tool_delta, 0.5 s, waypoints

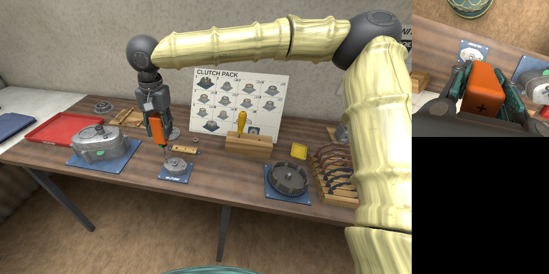R -149 364 460, -2 100 1, -98 -2 21, 42. Base. Camera 571, 0 65 76, 100 0 0

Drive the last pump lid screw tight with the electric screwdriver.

R501501507501501501490 B500500500
